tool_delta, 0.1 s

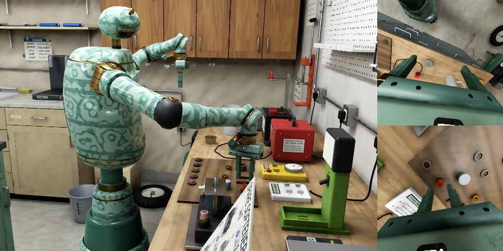R 203 468 1160, 0 100 0, -88 0 47, 35. L -41 232 1830, 0 100 0, -4 0 100, 110. Base. Camera 542, 0 24 97, 100 -1 0

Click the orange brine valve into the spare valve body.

R501500503 L500500500 B500500500
